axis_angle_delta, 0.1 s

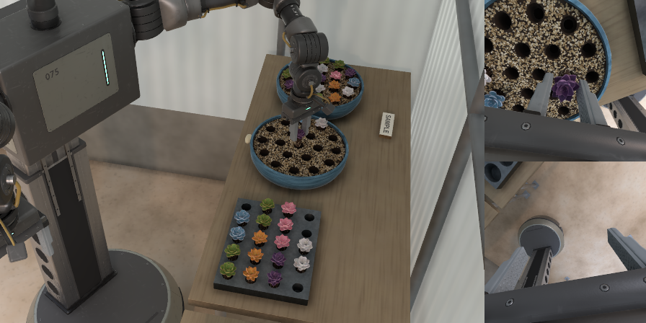R 481 -411 485, 0 0 -100, 0 -100 0, 110. L 431 493 161, 1 0 -100, -21 -98 0, 33. Base. Camera 1128 -640 1289, -45 57 -69, 77 64 2

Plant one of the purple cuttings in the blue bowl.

right position: 0.0 0.0 0.0
left position: -4.5 4.1 0.0; rotation: -0.20 0.25 0.95 1.6; gripper: 3.1
base: 0.0 0.0 0.0
